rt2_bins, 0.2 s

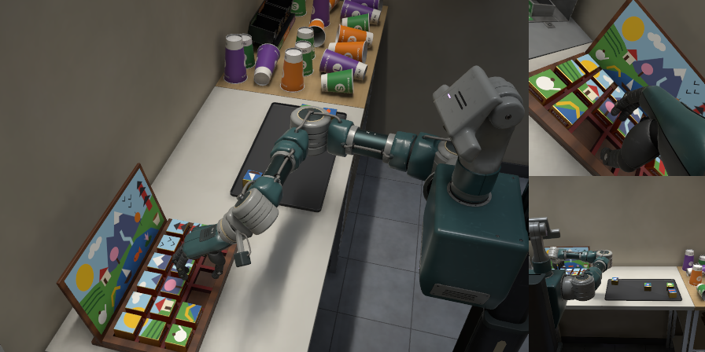R 563 131 96, 10 -1 -100, 97 24 9, 50, tips 14 14 124, 24 79 125, 6 79 125, -10 40 61, -22 40 54. Base. Camera 236 817 1032, 19 -73 -66, -97 -26 0

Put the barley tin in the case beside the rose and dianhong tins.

0 128 79 128 129 129 166 122 128 128 128 128 128 128 128 128 128 128 128 128 128 128 130 128 128 128
